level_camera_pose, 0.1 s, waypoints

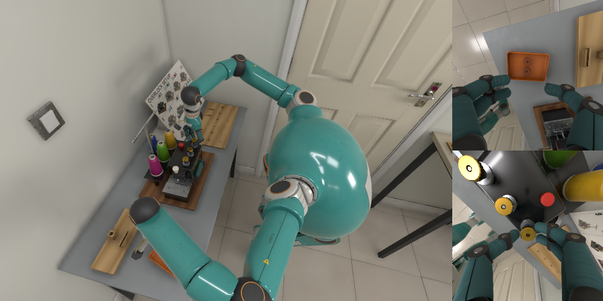R -113 732 706, 0 100 0, -66 0 75, 25, tips 0 -22 145, 12 19 146, -12 22 146. L -176 748 250, -1 100 0, -87 0 50, 50, tips 0 34 131, 12 -33 132, -12 -33 132. Base. Camera 918, 3 75 66, 100 -4 0
R472683426500600500434500575025t500500500i500500500m500500500 L456687313499600500413500550050t500500500i500500500m500500500 B500500500

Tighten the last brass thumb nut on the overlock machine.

R472683427500600501402500518026t500499501i500502501m500500499 L456687313499600499413499550049m500500499
